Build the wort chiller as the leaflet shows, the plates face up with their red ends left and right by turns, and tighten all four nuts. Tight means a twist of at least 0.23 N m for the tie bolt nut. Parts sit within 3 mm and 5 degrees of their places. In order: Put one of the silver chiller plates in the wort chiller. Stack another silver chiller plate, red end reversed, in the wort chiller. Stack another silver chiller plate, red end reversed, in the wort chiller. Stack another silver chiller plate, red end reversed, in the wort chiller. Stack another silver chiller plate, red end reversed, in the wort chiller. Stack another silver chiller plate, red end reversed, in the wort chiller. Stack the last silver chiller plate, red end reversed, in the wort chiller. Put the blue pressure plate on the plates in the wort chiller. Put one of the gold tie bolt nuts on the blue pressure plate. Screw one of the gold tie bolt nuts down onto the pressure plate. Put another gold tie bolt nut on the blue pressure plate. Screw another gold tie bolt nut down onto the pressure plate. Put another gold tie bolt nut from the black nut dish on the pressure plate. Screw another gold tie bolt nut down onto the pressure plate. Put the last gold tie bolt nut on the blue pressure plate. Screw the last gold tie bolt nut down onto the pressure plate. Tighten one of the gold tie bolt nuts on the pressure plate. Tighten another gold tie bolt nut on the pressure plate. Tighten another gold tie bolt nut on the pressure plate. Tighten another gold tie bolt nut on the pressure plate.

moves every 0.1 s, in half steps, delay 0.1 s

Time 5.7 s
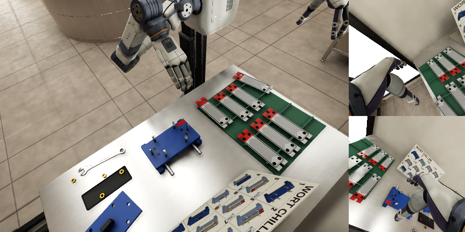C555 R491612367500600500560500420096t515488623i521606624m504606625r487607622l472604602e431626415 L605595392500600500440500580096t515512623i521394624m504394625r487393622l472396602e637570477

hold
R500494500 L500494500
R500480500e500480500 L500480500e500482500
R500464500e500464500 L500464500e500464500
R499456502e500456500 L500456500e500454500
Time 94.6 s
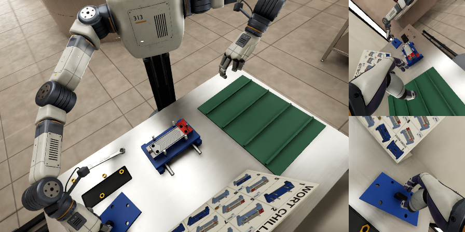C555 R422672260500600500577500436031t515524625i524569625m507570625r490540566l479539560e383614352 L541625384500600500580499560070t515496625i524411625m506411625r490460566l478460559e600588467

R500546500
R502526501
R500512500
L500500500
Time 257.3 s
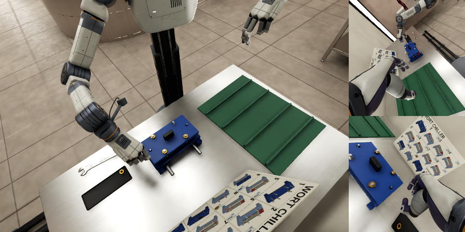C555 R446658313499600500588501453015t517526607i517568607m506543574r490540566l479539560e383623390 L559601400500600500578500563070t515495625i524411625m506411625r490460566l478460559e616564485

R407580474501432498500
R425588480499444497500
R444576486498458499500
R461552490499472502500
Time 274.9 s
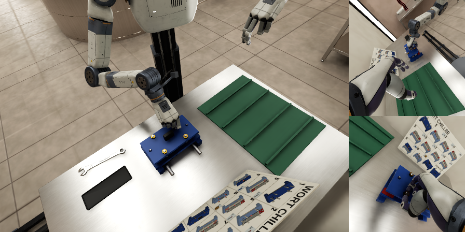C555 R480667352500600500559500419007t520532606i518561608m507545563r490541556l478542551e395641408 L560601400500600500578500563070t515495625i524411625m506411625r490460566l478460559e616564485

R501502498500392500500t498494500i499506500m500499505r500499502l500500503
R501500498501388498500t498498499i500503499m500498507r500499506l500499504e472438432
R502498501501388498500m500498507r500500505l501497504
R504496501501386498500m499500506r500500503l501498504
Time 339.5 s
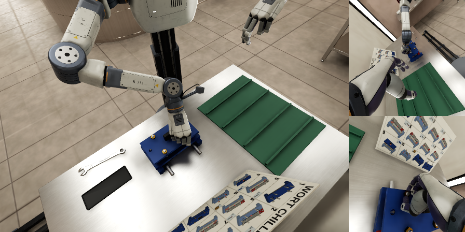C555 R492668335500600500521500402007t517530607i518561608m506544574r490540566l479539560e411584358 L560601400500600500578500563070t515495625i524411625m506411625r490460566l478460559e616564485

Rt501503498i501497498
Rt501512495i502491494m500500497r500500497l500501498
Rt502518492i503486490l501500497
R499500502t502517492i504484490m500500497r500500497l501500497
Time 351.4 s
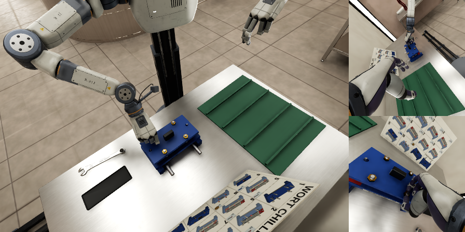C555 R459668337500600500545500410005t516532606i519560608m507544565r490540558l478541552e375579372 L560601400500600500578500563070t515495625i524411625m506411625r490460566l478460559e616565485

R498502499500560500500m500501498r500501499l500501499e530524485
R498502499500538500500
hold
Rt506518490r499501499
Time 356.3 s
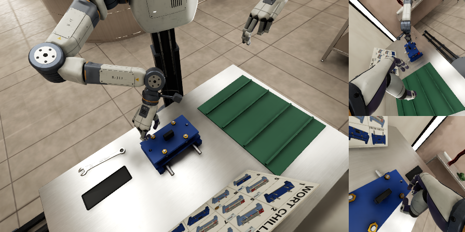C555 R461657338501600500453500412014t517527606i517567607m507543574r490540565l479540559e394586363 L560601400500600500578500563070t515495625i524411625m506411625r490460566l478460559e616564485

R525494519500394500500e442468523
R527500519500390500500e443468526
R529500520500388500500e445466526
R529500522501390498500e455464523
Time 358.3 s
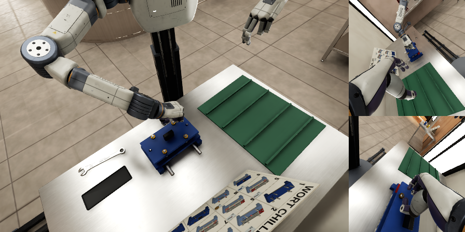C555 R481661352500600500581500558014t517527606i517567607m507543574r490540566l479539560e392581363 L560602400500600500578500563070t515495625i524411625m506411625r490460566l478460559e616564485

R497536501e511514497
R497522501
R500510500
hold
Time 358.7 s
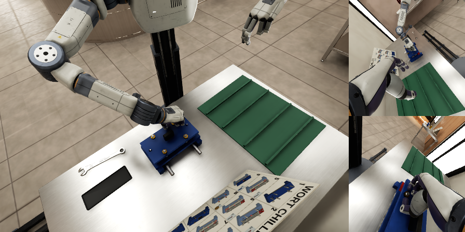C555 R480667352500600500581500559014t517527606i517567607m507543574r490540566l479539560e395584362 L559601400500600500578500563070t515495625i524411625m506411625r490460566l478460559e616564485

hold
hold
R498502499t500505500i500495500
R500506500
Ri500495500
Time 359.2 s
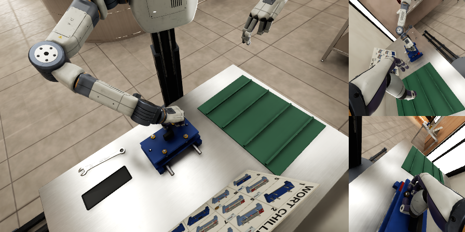C555 R481667352500600500581500559013t517528606i517566608m507543574r490540566l479539560e395585362 L560601400500600500578500563070t515495625i524411625m506411625r490460566l478460559e616564485

Ri500495500
Rt500501500i500495500
Rt500497500i500500501
Rt501505497i501495497m500500499r500500499l500500499
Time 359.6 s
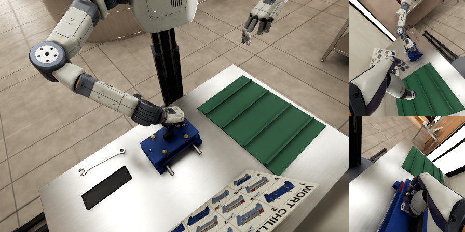C555 R481668353500600500581500559006t517531607i518560608m507543574r490540566l479539560e395585362 L560601400500600500578500563070t515495625i524411625m506411625r490460566l478460559e616564485

Rt502513494i503488493m500500497r500500497l500500497
Rt502518491i503483489
Rm500500497r500500497l501500497
Rt502518491i502481489m500500497r500500497l501501497
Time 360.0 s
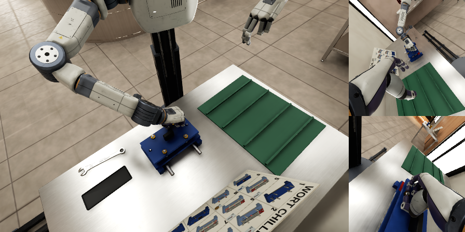C555 R481668352500600500581500559005t518533606i521560608m507543571r490540563l479539557e395585362 L560601400500600500578500563070t515495625i524411625m506411625r490460566l478460559e616564485

R497502501500514500500m500500497
R498502499500538500500i502481488m500500497r500500497l500500498
R499502497500558500500t502518490m500500497l500500498e465478510
R499502497500566500500m500500497r500501497l500500498
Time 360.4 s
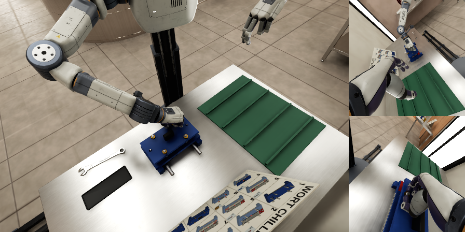C555 R481668352499600500589501545005t518533606i518560609m507544567r490540560l479540554e393584363 L560601400500600500578500563070t515495625i524411625m506411625r490460566l478460559e616564485

R498502499501554498500
R498502499501530498500m500501498l500501499
Rr500501499l500501499
hold
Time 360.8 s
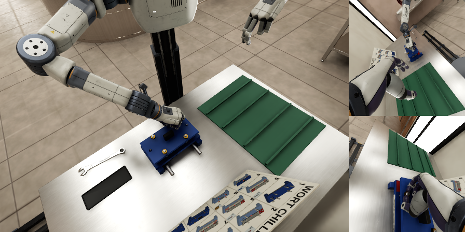C555 R481668352500600500599500516005t517533606i518560609m507544564r490541557l479540552e389579364 L560601400500600500578500563070t515495625i524411625m506411625r490460566l478460559e616564485

hold
R499502497500518500500m500501499r499501499l500501499e506482496
R499504497500534500500
R498504499500544500500e499472497
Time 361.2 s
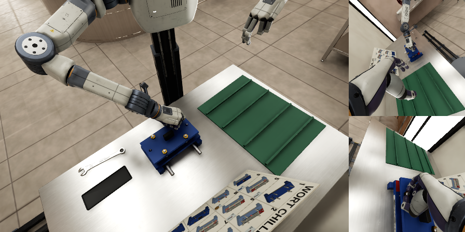C555 R481668352500600500600500509005t517533606i518560608m507545563r490542556l478541551e389578364 L560601400500600500578500563070t515495625i524411625m506411625r490460566l478460559e616564485

R498502499500546500500e480510510
R498502499500546500500e467552523
R498502499500540500500
R499502497500524500500
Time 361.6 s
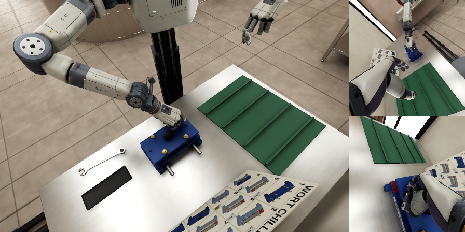C555 R481668352500600500598500478005t516533606i518560608m507545563r490542556l478542551e386579365 L560602400500600500578500563070t515495625i524411625m506411625r490460566l478460559e616564485

R499502497
hold
hold
R498504499500530500500
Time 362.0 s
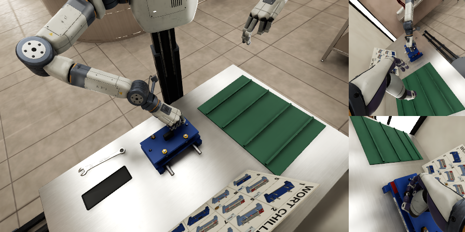C555 R481668352500600500596500472005t516533606i519560609m507545563r490542556l478542551e384583367 L560601400500600500578500563070t515495625i524411625m506411625r490460566l478460559e616564485

R498504499500562500500
R496502499500566500500
R497502497500540500500
hold
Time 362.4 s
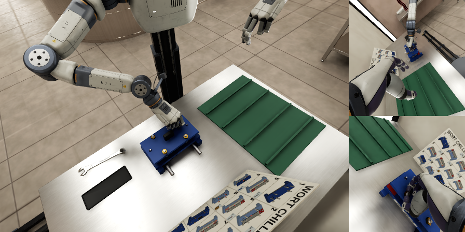C555 R480668352500600501581500442005t516533606i519560609m507545563r490542556l478542551e382591370 L560601400500600500578500563070t515495625i524411625m506411625r490460566l478460559e616564485

hold
hold
R496502499500536500500
R496502499500566500500e517542506
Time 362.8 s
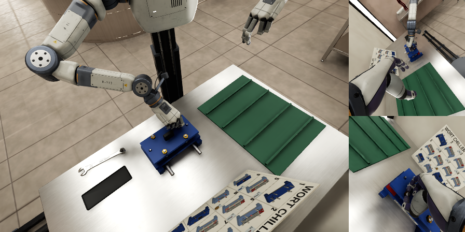C555 R480668352500600501579501438006t516533606i519560609m507545563r490542556l478542551e382593371 L560601400500600500578500563070t515495625i524411625m506411625r490460566l478460559e616564485

R496502499498556499500
Rt506518489r500501500
R497502497500506500500
hold
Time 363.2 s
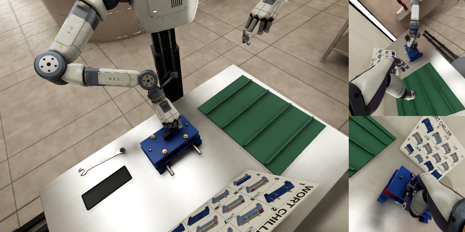C555 R480668353500600500558499418006t514533606i519560609m507545563r490543556l478542551e385599372 L560601400500600500578500563070t515495625i524411625m506411625r490460566l478460559e616564485

hold
R497500497t504510495i501489494
R497496497500500500500t499500500i500499500
R497496497500496500500t500498500i500502500
R497498497500486500500t499495500i500504499
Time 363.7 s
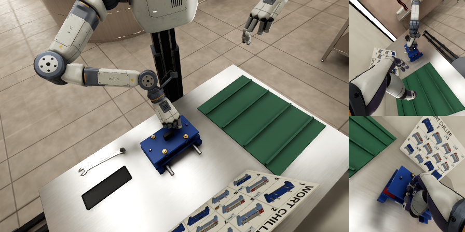C555 R480667352500600500558500419006t514532607i518561609m507545563r490543556l478542551e384598372 L560601400500600500578500563070t515495625i524411625m506411625r490460566l478460559e616564485

R500500500501452503500t500494500i499507499m500499503r500499502l500499501
R502500501501418503500t502497500m500499506r500500504l501497503e485440487
R503498499500414500500i500502500r500499504l501498505
R503498499501432498500m500500506r500497504
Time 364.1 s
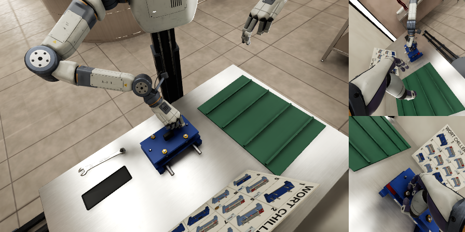C555 R480667352499600500585501447014t515527607i518567608m507544567r490542559l478540553e382592370 L560601400500600500578500563070t515495625i524411625m506411625r490460566l478460559e616564485

R502498501501444498500t502500500i500499500m499499505r500498504l500500502e519434475
R502498501501448498500t501500500m499499505r500499505l500500502
R501498498501450498500r500501503
R501500498500452500500r500500502l500500502
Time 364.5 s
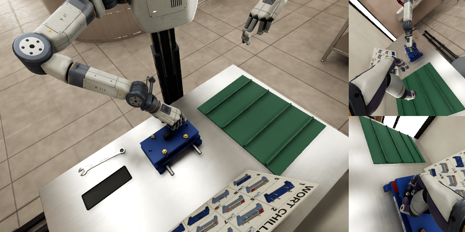C555 R480667353500600500599500484013t517527607i518567608m506543573r490540565l478539557e385579366 L560601400500600500578500563070t515495625i524411625m506411625r490460566l478460559e616564485

R501500496500454500500r500500501e509510497
R502500501500454500500l500500502e496544507
R499500502500454500500e494556511
R499500502500446500500l501500501e506560508
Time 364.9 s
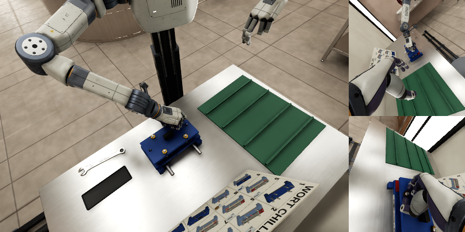C555 R481667352500600500599500517013t517527607i518567608m506543574r490540566l478539559e388579364 L560602400500600500578500563070t515495625i524411625m506411625r490460566l478460559e616564485

R499500502502420501500e532562500
R501500503502396501500
R504500501500384500500
R504500501500396500500e590510475
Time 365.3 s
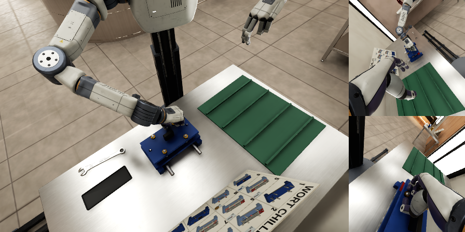C555 R480667353500600500572500569013t517527607i518567608m506543574r490540566l479539559e394590364 L560601400500600500578500563070t515495625i524411625m506411625r490460566l478460559e616564485

R502500501500438500500
hold
R496500499499496502500
R498500499
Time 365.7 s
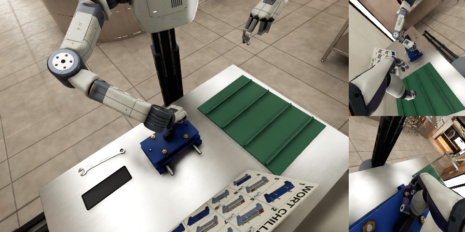C555 R481667353500600500542500591013t517527607i518567608m506543574r490540566l479539559e405591361 L560601400500600500578500563070t515495625i524411625m506411625r490460566l478460559e616564485

Rt501503500i500497500
R502504501t500505500i500495500
R502506501t500505500i500494500
Ri500494500
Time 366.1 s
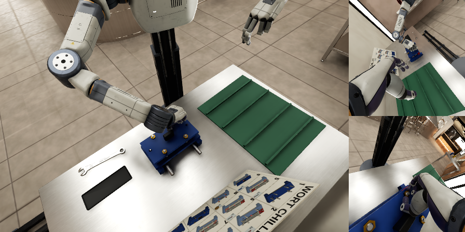C555 R481667353500600500541500591008t517531607i518563608m506543574r490540566l479539559e406591361 L560601400500600500578500563070t515495625i524411625m506411625r490460566l478460559e616564485

Rt500497500i501494500
R498502499t501502498i501495497r500500499
Rt501511494i502489493m500500497r500500497l500500498
Rt502518490i503484488
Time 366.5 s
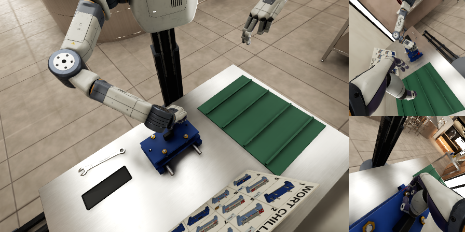C555 R481668353500600500541500591006t517531606i518560608m506543574r490540566l479539559e406592361 L560601400500600500578500563070t515495625i524411625m506411625r490460566l478460559e616564485

Ri504483489m501500497r500500497l501500497
Rt502519490i504480488m501500497r500500497
Rm500500497r500500497l501501498
R498502499m500500497r500500497l500500498
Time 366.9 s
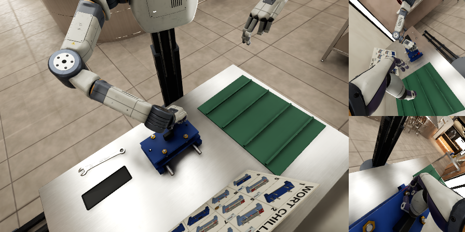C555 R481668353500600500541500591005t517532606i518561609m507543569r490540562l479539556e406592361 L560601400500600500578500563070t515495625i524411625m506411625r490460566l478460559e616564485

Rm500500497r500500497l500500498
hold
R498502499500514500500m500500497r500501498l500501498
R499502497500538500500
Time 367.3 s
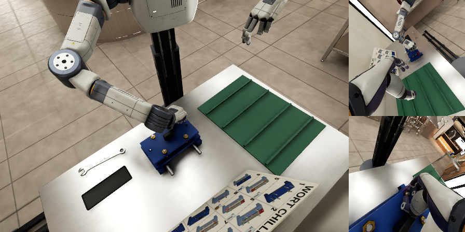C555 R481668353500600500542500591005t517532606i518561609m507543566r490540559l479540554e406592361 L560601400500600500578500563070t515495625i524411625m506411625r490460566l478460559e616564485

R499502497500544500500e461496509
R498502499500526500500m500501498r500501499l500501499
hold
R499504497500502500500
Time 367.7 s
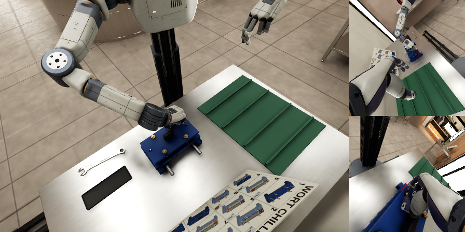C555 R481668353500600500560500580006t516532606i518561609m507544563r490541557l478541552e401591362 L560601400500600500578500563070t515495625i524411625m506411625r490460566l478460559e616564485

Ri505480487m500501500r499501499l500501499
hold
hold
hold
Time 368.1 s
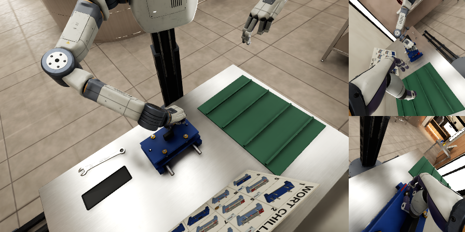C555 R481668353500600500560500580006t516532606i518561609m507545563r490542556l478542551e401591362 L560601400500600500578500563070t515495625i524411625m506411625r490460566l478460559e616564485

hold
hold
R499504497500522500500
R499502497500540500500
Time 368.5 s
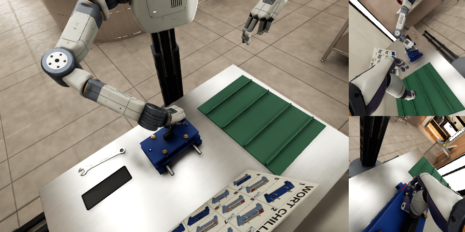C555 R481668353500600500561500579006t516532606i518561609m507545563r490542556l478542551e401591362 L560601400500600500578500563070t515495625i524411625m506411625r490460566l478460559e616564485

R499502497500534500500
hold
hold
hold
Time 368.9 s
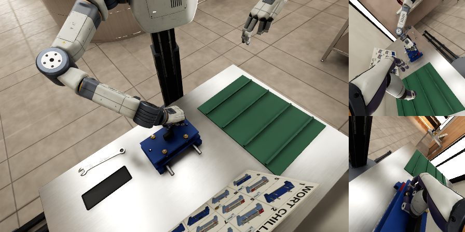C555 R481668353500600500574500567006t516532606i518561609m507545563r490542556l478542551e396591363 L560601400500600500578500563070t515495625i524411625m506411625r490460566l478460559e616564485

R499504497500518500500
R499504497500532500500
R499502497500526500500e479488506
R499502497500512500500t505518490i505480486r500501499
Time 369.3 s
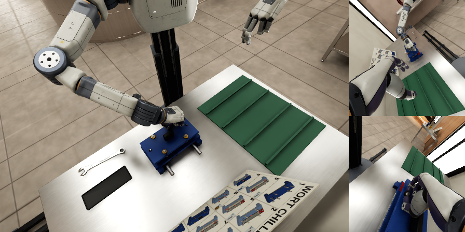C555 R481668353500600500582500557006t515532606i518561609m507545563r490542556l478542551e394591364 L560601400500600500578500563070t515495625i524411625m506411625r490460566l478460559e616564485

hold
hold
hold
R498500499t502510496i502489494
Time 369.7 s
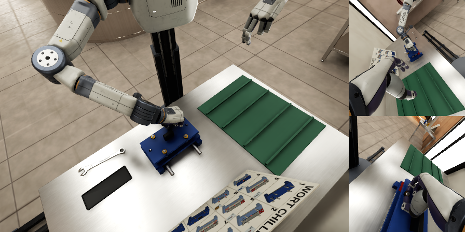C555 R481668353500600500583500555006t516532607i518561609m507545563r490543556l478542551e393590364 L560601400500600500578500563070t515495625i524411625m506411625r490460566l478460559e616564485

R498498499500498500500t499500500i500499500
R498496499500494500500t500498500i500502500
R500498500500486500500t500495501i500504499
R500498500498462499500t500493501i499507499m500499503r500499502l500499501
R502500501500440500500t501497500i499505499m500499507r500498506l501497503
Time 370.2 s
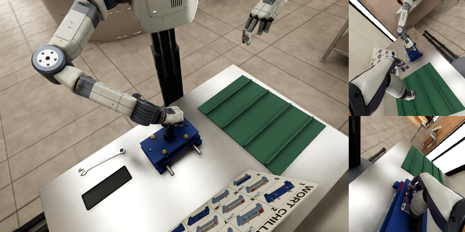C555 R480667352500600500581500559010t516530607i518563609m507545563r490543556l478542551e394590364 L560601400500600500578500563070t515495625i524411625m506411625r490460566l478460559e616564485

R503500499500452500500t501500499i500502499m500498507r500499504l501497504
Ri500499499m500500506r500497504l501499505
Rm500500504r500499505l500500504
Rt501500500m500500503l501499503
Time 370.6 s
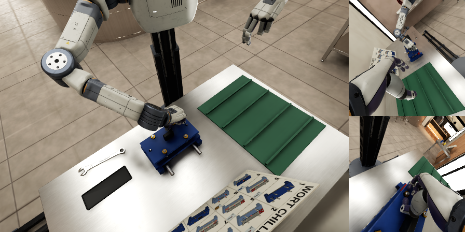C555 R481667352500600500560500580014t517527607i517567608m507543571r490541561l479539555e400591362 L560602400500600500578500563070t515495625i524411625m506411625r490460566l478460559e616564485

Rr500501503l500500502
Rm500500501l500500502
Rt500505500i500495500r500500501
R502502501
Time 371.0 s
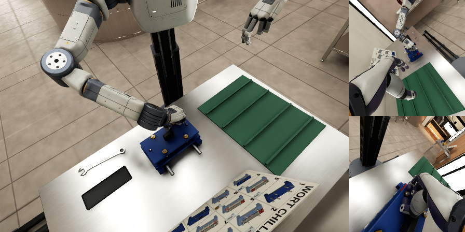C555 R481667352500600500560500580013t517527607i517567608m507543574r490540565l478539559e400591362 L560601400500600500578500563070t515495625i524411625m506411625r490460566l478460559e616564485

R499506502i501495500
Ri500495500
Rt500498500i501495500
Rt501500498i501497498
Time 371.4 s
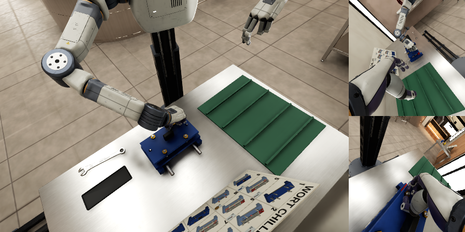C555 R481668353500600500560500580006t517532607i518561608m507543574r490540566l478539560e400592362 L560601400500600500578500563070t515495625i524411625m506411625r490460566l478460559e616564485

Rt501509495i502491494m500500498r500501498l501500498
Rt502516492i503485490m500500497r500500497
R499500497t502516492i503484490m500500497r500500497l501500497
Rt502518491i504482489m500500497r500500497
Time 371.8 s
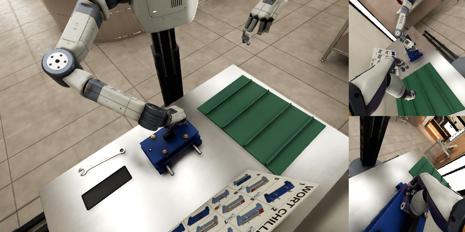C555 R481668353500600500560500580005t518532605i518560607m507543572r490540564l479539558e400592362 L560601400500600500578500563070t515495625i524411625m506411625r490460566l478460559e616564485

Rm500500497r500500497l501500497
Ri504481489m500500497r500500497
R501502498500514500500i504481488m500500497r500500497l500500498
R501502498500540500500m500500497r500501497l500500498e468494508
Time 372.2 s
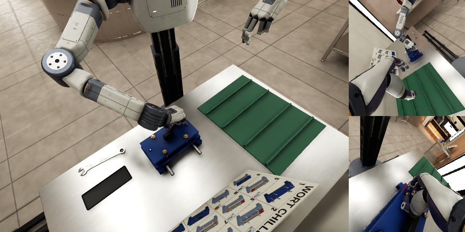C555 R481668353500600500560500580005t517533606i518560608m507543568r490540560l479539555e400592362 L560601400500600500578500563070t515495625i524411625m506411625r490460566l478460559e616564485

R499502497500560500500
R499502496500568500500m500500497r500501498l500501498
R501502496501554498500e463486511
R502502494501530498500
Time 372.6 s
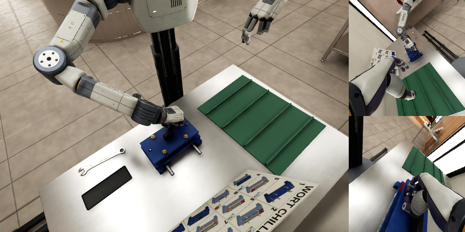C555 R480668353499600500583501555005t513533606i519561608m507543565r490541558l479539552e393590365 L560601400500600500578500563070t515495625i524411625m506411625r490460566l478460559e616564485

Rm500502499r499501499l500501499
Rt509518489
hold
Rt508514493i502485491r500501500l500501500
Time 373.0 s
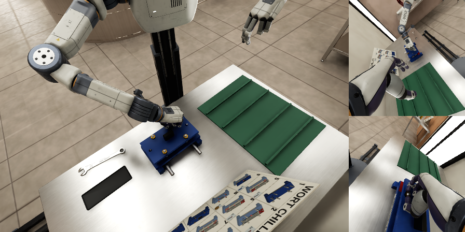C555 R480668353500600500589500545005t512533606i519561609m507545563r490542556l478541551e390589365 L560601400500600500578500563070t515495625i524411625m506411625r490460566l478460559e616564485

Rt502505498i500494498l501500500
Rt500499500i501501500m500499500r500499500l500499500
Rt500497500i501503500r500499500l500499500
Rt499494500i500505500
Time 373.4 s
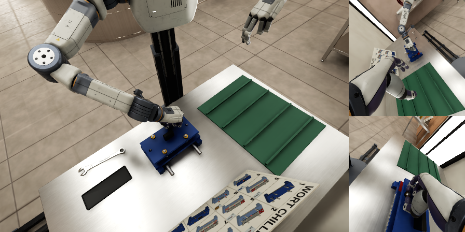C555 R480668353500600500590500544007t512532606i519562609m507545563r490542556l478541551e390589365 L560601400500600500578500563070t515495625i524411625m506411625r490460566l478460559e616564485

Rt502494501i499507499m500499505r500500503l500500503
R499500502t504497500m500498507r500499503l501499503
Rt505500499i499504499m500499508r500499507l501499506
Ri499500500m500500506
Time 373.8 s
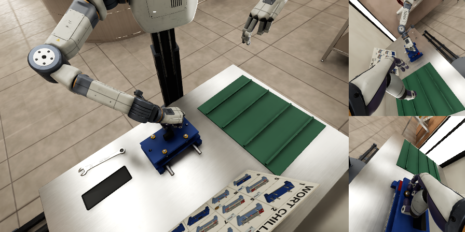C555 R481668352500600500590500544015t514526607i518569608m507543568r490541559l478540554e390589365 L560601400500600500578500563070t515495625i524411625m506411625r490460566l478460559e616564485

R500500500i499498500m500501504r500500504
R500494500t501500500r500500502l500500502
R500470500r500500502
R497446495m499500501
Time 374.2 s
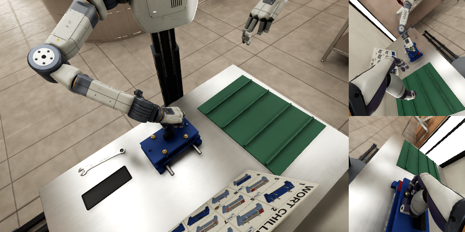C555 R481667352500600500590500544014t517527606i517567608m507544573r490540565l478539558e390589365 L560601400500600500578500563070t515495625i524411625m506411625r490460566l478460559e616564485

R490438465500498500500l501500501
R484446432500496500500m500500501
R478466400500496500500
R474490386500494500500e534500486
